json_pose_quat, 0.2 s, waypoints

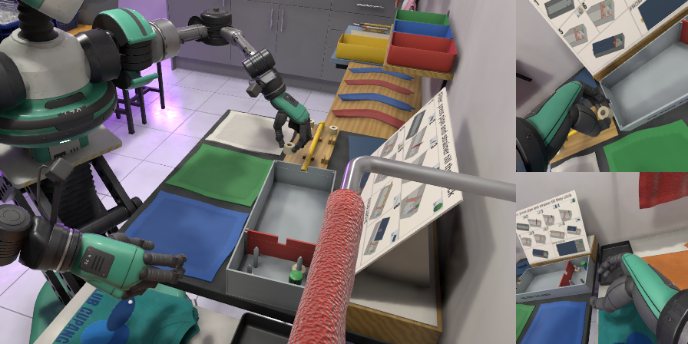R 567 -96 181, -11 78 -62, 99 14 0, 50, tips 15 14 125, 24 79 126, 6 79 125, -10 40 66, -21 39 60. L 447 397 128, -3 -3 -100, -90 -44 4, 19, tips 15 -29 124, 24 -62 125, 6 -64 125, -10 -42 56, -22 -42 51. Base. Camera 969 -353 664, -53 63 -57, 75 66 4
{"right": {"position": [0.567, -0.096, 0.181], "rotation": [0.331, -0.590, -0.679, -0.285], "gripper": 0.050, "thumb": [0.015, 0.014, 0.125], "index": [0.024, 0.079, 0.126], "middle": [0.006, 0.079, 0.125], "ring": [-0.010, 0.040, 0.066], "little": [-0.021, 0.039, 0.060]}, "left": {"position": [0.447, 0.397, 0.128], "rotation": [0.019, 0.848, -0.530, -0.005], "gripper": 0.019, "thumb": [0.015, -0.029, 0.124], "index": [0.024, -0.062, 0.125], "middle": [0.006, -0.064, 0.125], "ring": [-0.010, -0.042, 0.056], "little": [-0.022, -0.042, 0.051]}, "base": [0.000, 0.000, 0.000]}

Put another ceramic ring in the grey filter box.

{"right": {"position": [0.567, -0.097, 0.181], "thumb": [0.015, 0.013, 0.124], "index": [0.023, 0.079, 0.126], "middle": [0.007, 0.079, 0.125]}, "left": {"position": [0.472, 0.348, 0.129], "rotation": [0.019, 0.829, -0.559, -0.005], "gripper": 0.005, "thumb": [0.016, -0.044, 0.120], "index": [0.022, -0.056, 0.123], "middle": [0.006, -0.057, 0.122], "ring": [-0.010, -0.042, 0.057]}}
